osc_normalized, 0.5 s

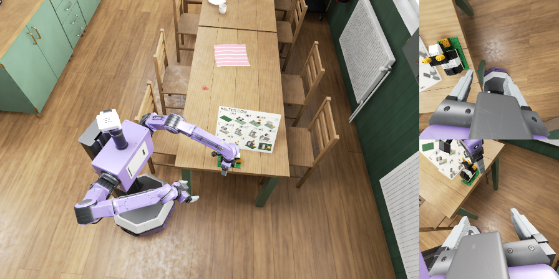R 505 -71 1091, 31 57 -76, 88 -48 0, 94. L 617 196 964, 0 0 -100, -5 -100 0, 70. Base. Camera 772 -557 2431, -19 51 -84, 91 40 4

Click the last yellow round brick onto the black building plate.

done
